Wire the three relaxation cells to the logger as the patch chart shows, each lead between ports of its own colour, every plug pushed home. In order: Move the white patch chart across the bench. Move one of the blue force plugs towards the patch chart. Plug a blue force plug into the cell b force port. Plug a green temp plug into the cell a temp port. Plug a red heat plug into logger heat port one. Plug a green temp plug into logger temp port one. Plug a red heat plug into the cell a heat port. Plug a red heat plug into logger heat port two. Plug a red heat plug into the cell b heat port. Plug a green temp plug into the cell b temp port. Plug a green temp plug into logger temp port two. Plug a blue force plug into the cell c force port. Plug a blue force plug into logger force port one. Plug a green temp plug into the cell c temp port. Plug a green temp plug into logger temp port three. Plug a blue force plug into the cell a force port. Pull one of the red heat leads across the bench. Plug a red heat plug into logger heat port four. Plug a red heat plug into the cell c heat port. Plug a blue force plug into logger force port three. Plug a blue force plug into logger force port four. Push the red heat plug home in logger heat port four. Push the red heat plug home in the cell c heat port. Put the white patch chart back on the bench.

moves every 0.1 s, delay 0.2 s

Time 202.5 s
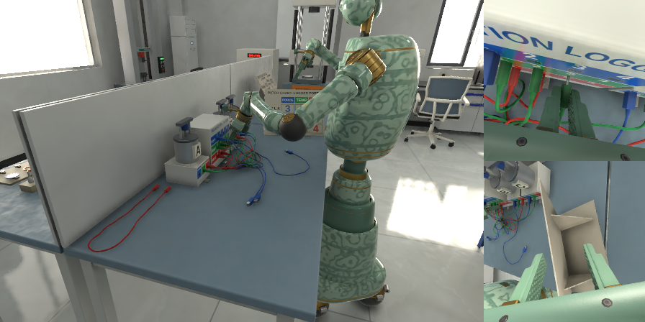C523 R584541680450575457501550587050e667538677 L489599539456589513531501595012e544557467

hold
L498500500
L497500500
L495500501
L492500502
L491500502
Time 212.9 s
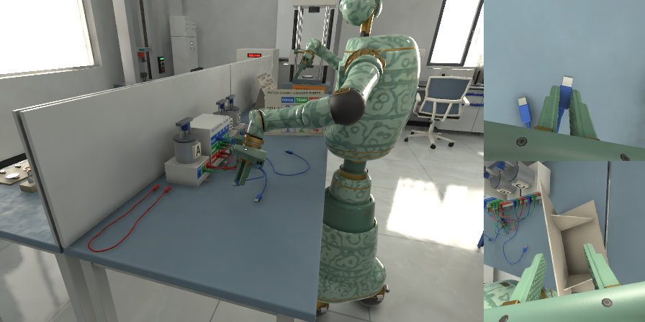C523 R584541680450575457501550587050e667538677 L500604456467591473437500578014e568531424

L483495516501527500500
L483494517501527500500
L484494517500527500500
L484495517500527501500
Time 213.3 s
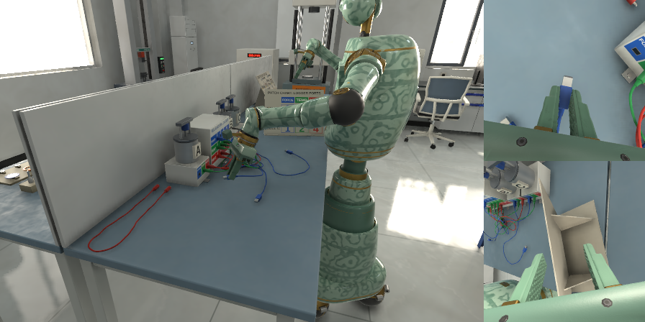C523 R584541680450575457501550587050e667538677 L492602463460591489473500596014e568531425

L483496516500527501500
L483498515500525500500
L483504514500520500500
L482509512500514500500
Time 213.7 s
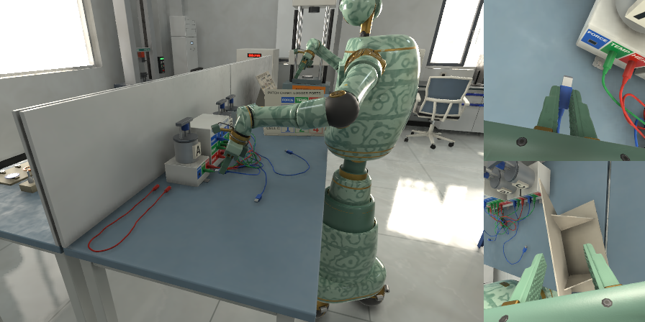C523 R584541680450575457501550587050e667538677 L485601470459591506513500599014e566533427

L482513509500508500500
L483514507
L486512505500501501500
L489507503e493505509
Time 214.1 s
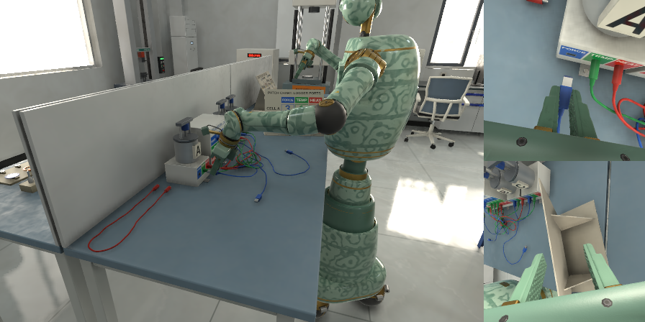C523 R584541680450575458501550587050e667538677 L477605475462591513531499595014e561540432

L494503501e495501505
L496500501
hold
hold
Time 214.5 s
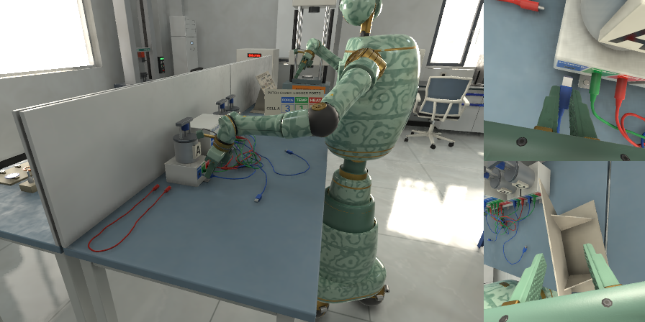C523 R584541680450575458501550587050e667538677 L473608476461591514532499595014e557543437

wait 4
L501499499
hold
hold
hold
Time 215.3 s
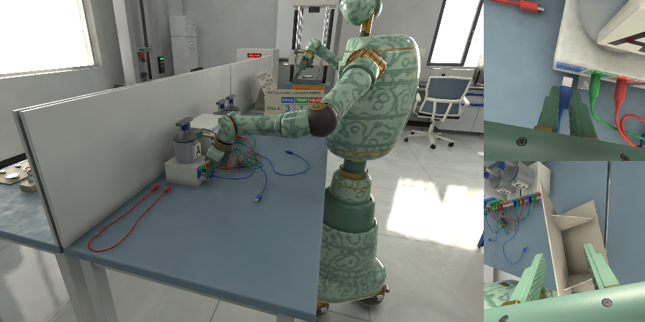C523 R584541680450575457501550587050e667538677 L472608477461591513532500595014e557543437

L499500501
L498501501
L497501501499500500500
L496501501
L496500501499500499500
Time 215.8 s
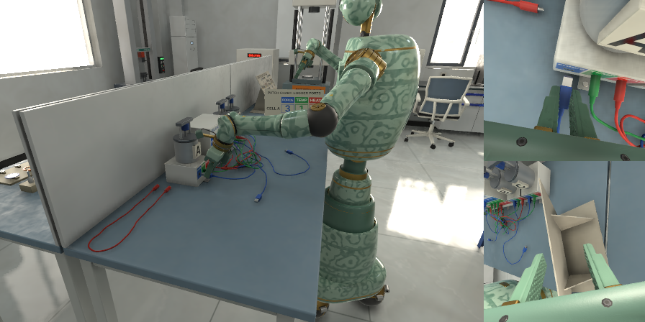C523 R584541680450575457501550587050e667538677 L472608477461591514532499595014e557543437

L497500501
L497500501
L497499501
L497499501
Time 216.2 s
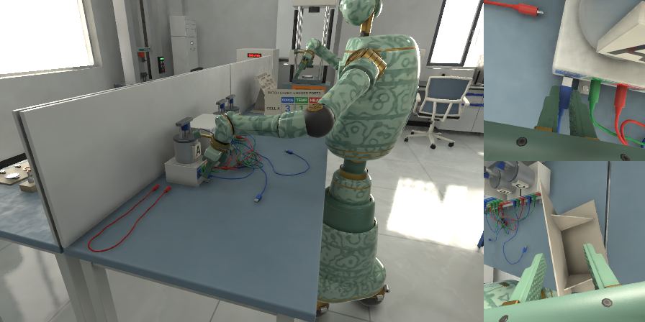C523 R584541680450575457501550587050e667538677 L470608477462592512532500595014e555544439

hold
hold
hold
hold
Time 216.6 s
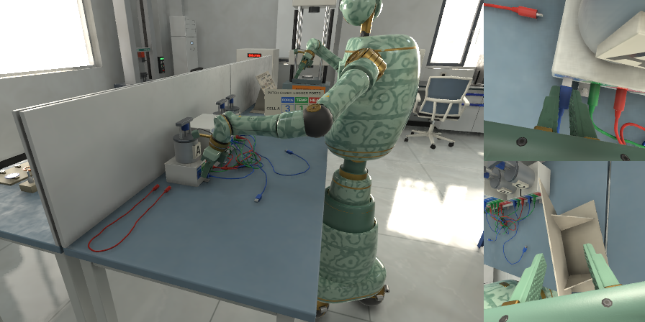C523 R584541680450575457501550587050e667538677 L469608477462592512532500595014e554544440

L498500501
L497500501
L495500502
L493500502
L492500503
L491500503
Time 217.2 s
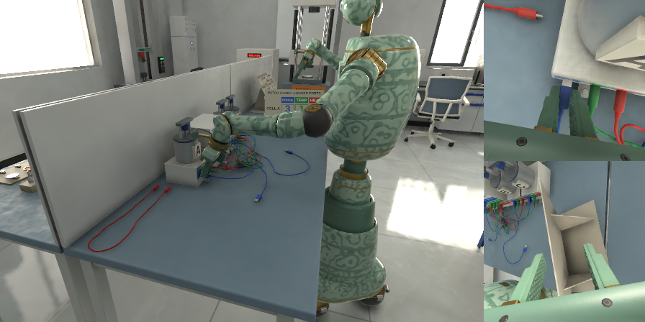C523 R584541680450575457501550587050e667538677 L469608478462592512532501595014e554545441

L490500503
L491500503
hold
hold
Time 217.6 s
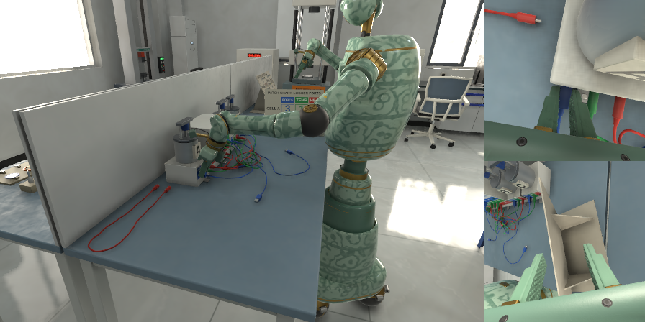C523 R584541680450575457501550587050e667538677 L467608478463592512532500595014e552545443

hold
L498500501
L501500500
L502500500
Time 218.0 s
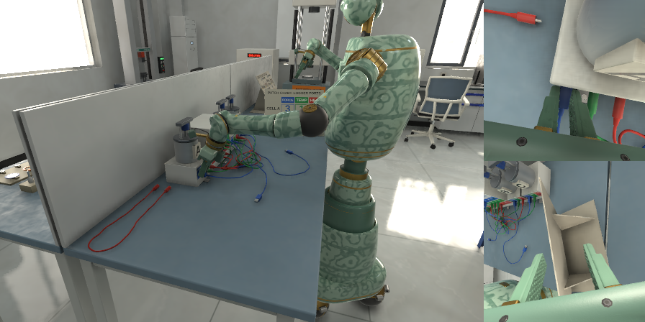C523 R585541680450575457501550587050e667538677 L467608478463592512531501595014e552545443

hold
hold
L501500501500500500516
hold
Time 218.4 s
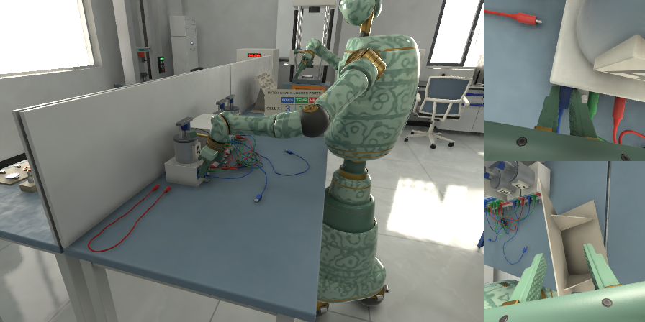C523 R584541680450575458501550587050e667538677 L467608478462592512531501595014e553545442

hold
hold
L501499499
L502496499
L504493498
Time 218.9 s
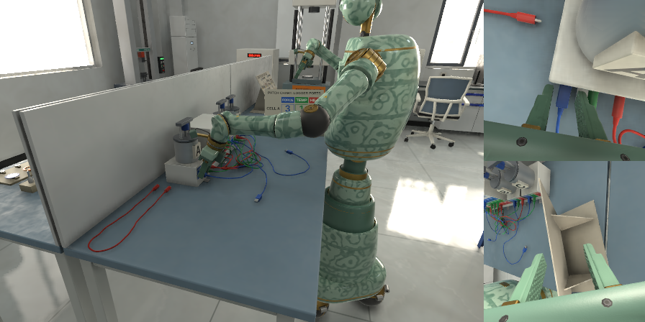C523 R584541680450575457501550587050e667538677 L467608478462592512531501595030e553545442

L507487497
L510482496500499501500
L510481493501495501500
L508482490501491502500
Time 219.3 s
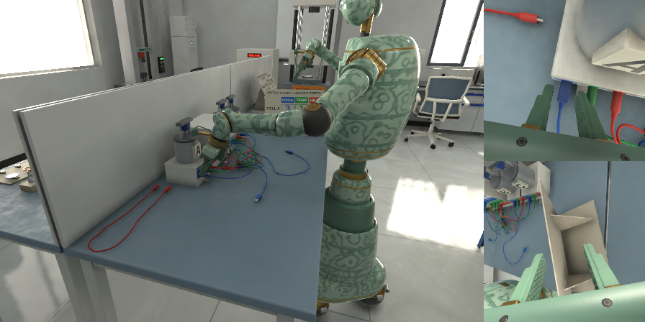C523 R584541680450575457501550587050e667538677 L469605478462592512531501595030e554543440

L504487486501485503500
L501492483501480504500
L500495481501478505500
L500496481500477506500
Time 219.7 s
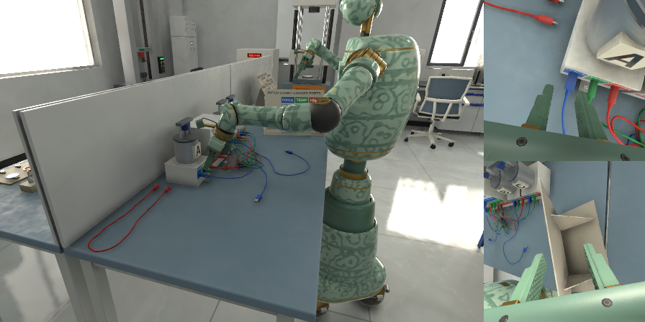C523 R584541680450575457501550587050e667538677 L472598473457590507518501598030e558539434

L499496480500476506500
L500497480499476505500
L500497482499478505500
L500497485499482505500
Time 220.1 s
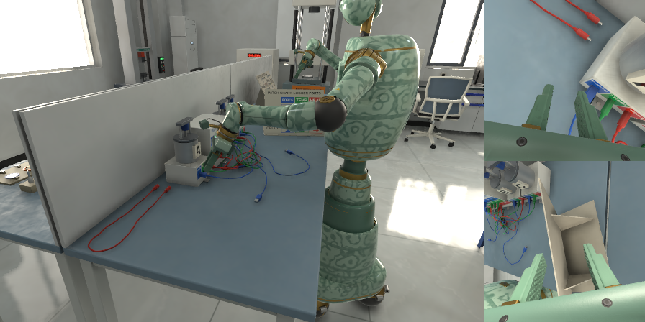C523 R584541680450575457501550587050e667538677 L472596465449586491483500599030e560538432

L500498489499487503500
L501498493499492501500
L500499497499496501500
L500499499
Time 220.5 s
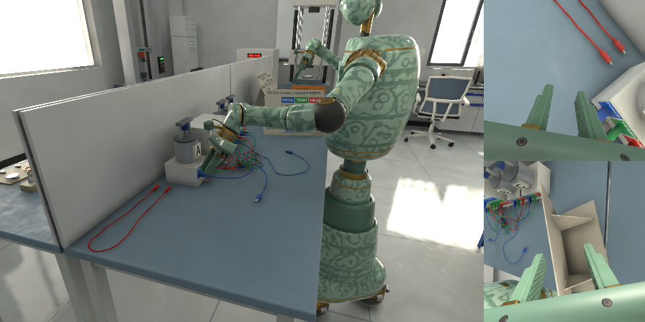C523 R584541680450575457501550587050e667538677 L472595459448582476457499590030e560539432

hold
hold
hold
B500504500
B500511500
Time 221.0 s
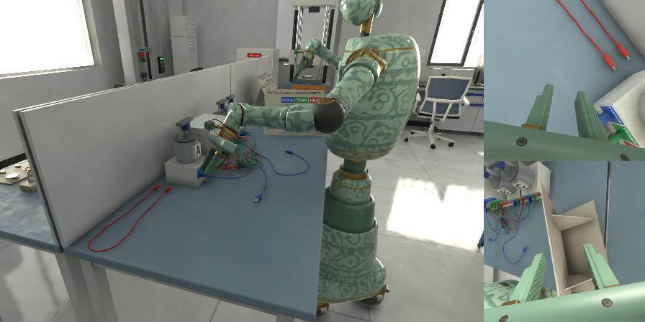C523 R584541680450575457501550587050e667538677 L472595458449582474454500589030e560539433

B501520500
B501528500
B501535499
B501541499
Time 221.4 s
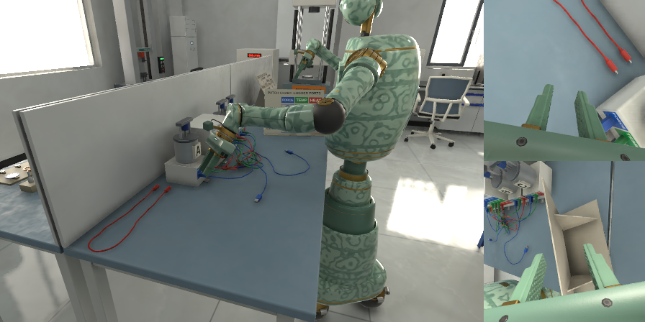C523 R583541676450575457501550587050e666538672 L471594454449581473454500589030e558539428

B501547500
B501551500
B501554499
B501555499
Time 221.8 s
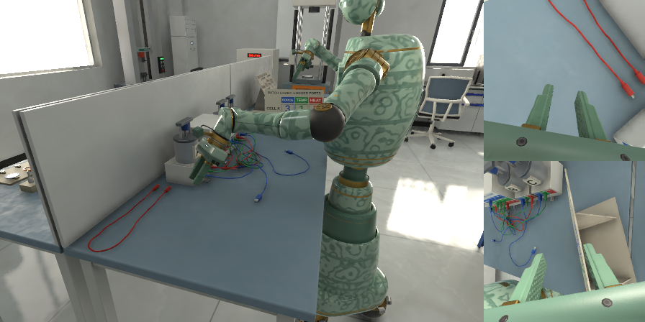C523 R577541660450575457501550587050e660538656 L465594437449582473454500589030e552539412

B501557499
B502555500
B502553500
B501550499
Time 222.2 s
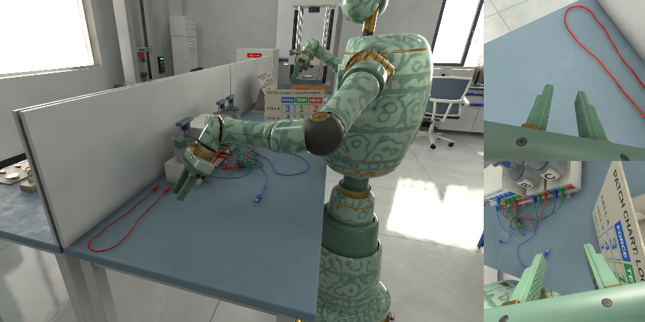C523 R570541637450575458502550587050e653538633 L457595415449582474454500589030e544539389

B501545499
B501540500
B501533500
B500526500
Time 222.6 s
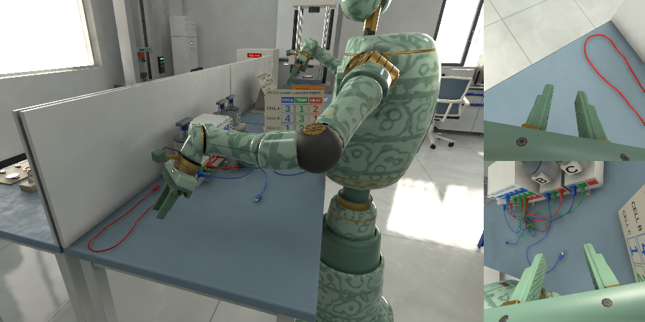C523 R563541616450575458502550587050e646538613 L449595394449582474455500589030e537539369

B500517500
B500509500
hold
hold
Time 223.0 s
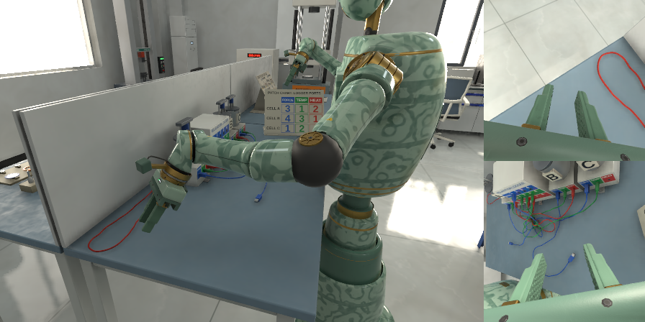C523 R559541605450575458502550587050e642538602 L445595383449582474455500589030e533539358

hold
hold
L499500500500500500490
L496502501
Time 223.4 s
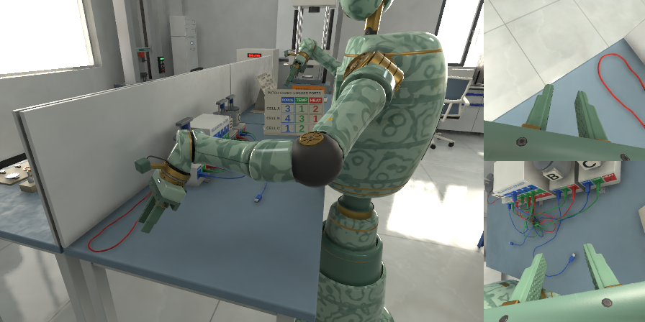C523 R559541605450575458502550587050e642538601 L445595383449582474455500589030e533539357

L490504503500500501500
L481508505499499502500
L474512506498499502500
L470515507499499503500
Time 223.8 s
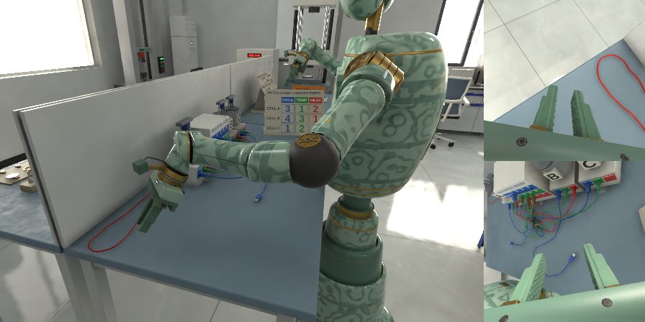C523 R559541605450575458502550587050e642538601 L443596384448581474455500589020e532540359

L468515508499499503500
L468514508498499503500
L470514508498500503500
L475514507499500503500
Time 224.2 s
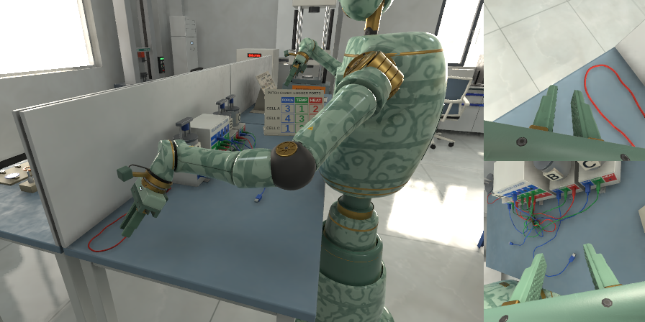C523 R559541605450575458502550587050e642538601 L430602387446579471453500588020e524547371

L480513505
L487510503
L493506502
L497503501
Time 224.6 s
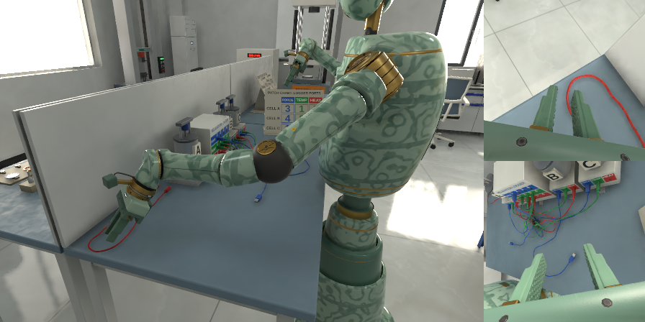C523 R559541605450575458502550587050e642538601 L419608389444577470453500588020e517551384

hold
hold
hold
L499502499500500500496
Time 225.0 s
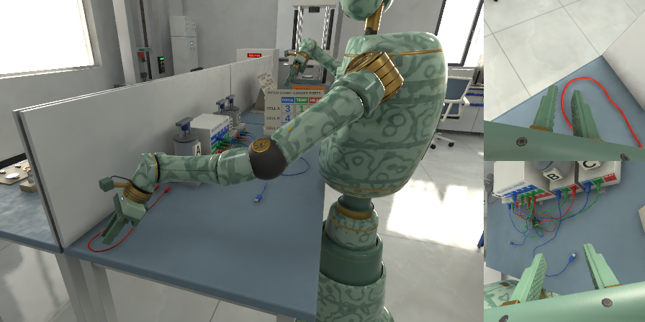C523 R559541605450575458502550587050e642538601 L417610390444577470453500588020e516551387

L498505499501500499500
L496509498502500498500
L494511497502500497500
L494512498501500497500
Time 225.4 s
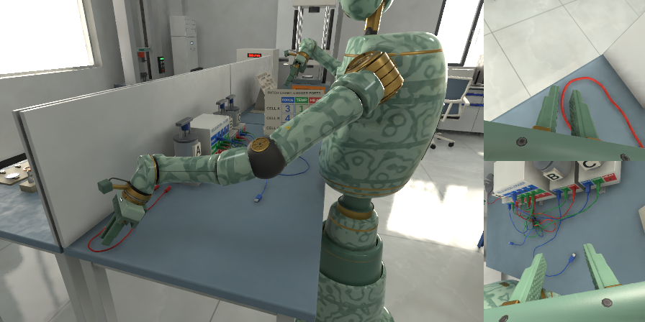C523 R559541605450575458502550587050e642538601 L416611390444578471453500588016e515551388

L495511498501500497500
L497508499
L499506499
L500504499
